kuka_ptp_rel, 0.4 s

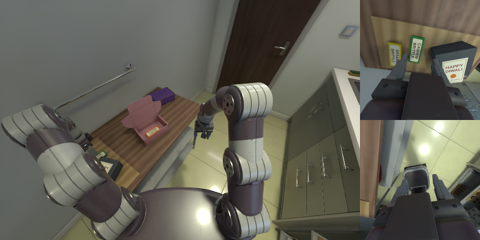R joints -9 36 -10 118 0 36 9, 440 -128 140, 1 0 -100, -1 -100 0, 64. L joints 47 29 21 87 1 43 -84, 355 505 119, 0 -1 -100, -59 -81 1, 64. Torso joints 682. Base. Head 0 48. Camera 21 2 756, 67 0 -74, 0 -100 0

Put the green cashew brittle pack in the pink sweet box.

L: PTP_REL {A1 2.27, A2 1.06, A3 -0.46, A4 -1.42, A5 0.47, A6 0.67, A7 -1.48}
